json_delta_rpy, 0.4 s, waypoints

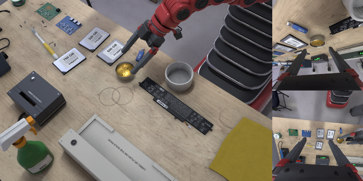R 609 -372 266, 0 0 -100, 0 100 0, 80. L 682 -141 66, 59 -32 -74, 48 88 0, 80. Camera 1087 307 862, -36 -38 -85, -66 75 -6

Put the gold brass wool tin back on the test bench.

{"right": {"position": {"x": -0.2, "y": 0.1, "z": 0.1}, "rotation": {"roll": -0.1, "pitch": -0.1, "yaw": 0.0}}, "left": {"position": {"x": -18.2, "y": 10.8, "z": 55.8}}}
